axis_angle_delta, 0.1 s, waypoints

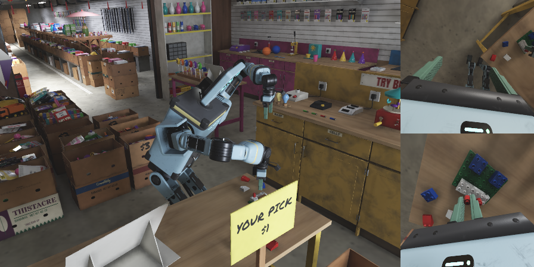R 494 -123 74, -2 0 -100, 25 -97 0, 14. L 434 249 362, 1 0 -100, 0 -100 0, 110. Base. Camera 842 -1535 984, -41 83 -38, 90 43 -4

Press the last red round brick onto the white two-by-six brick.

right position: 0.2 0.7 -1.6; rotation: 0.29 -0.66 -0.69 0.5; gripper: 0.0
left position: 0.0 0.0 0.1; rotation: -0.47 0.88 0.00 0.4
base: 0.0 0.0 0.0
